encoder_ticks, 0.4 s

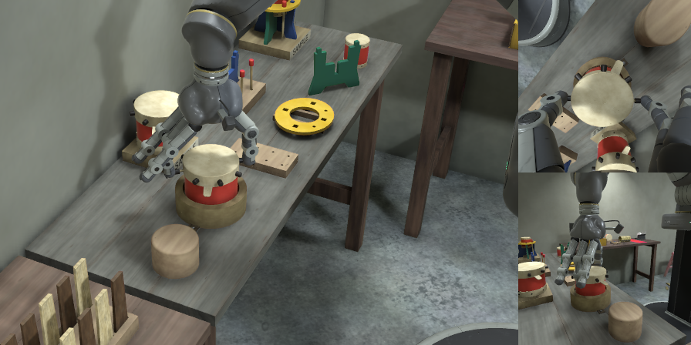R joints 6 48 15 88 -29 52 -37, 680 47 107, 2 1 -100, 79 62 2, 129, tips 0 -77 176, 30 124 157, 0 75 178, -30 124 157. Torso joints 685. Camera 208 1260 1021, 24 -78 -58, -95 -32 3
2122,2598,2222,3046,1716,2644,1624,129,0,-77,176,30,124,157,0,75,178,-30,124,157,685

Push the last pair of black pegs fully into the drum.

2122,2598,2222,3047,1717,2642,1624,111,0,-57,179,30,111,168,0,42,179,-30,112,167,685
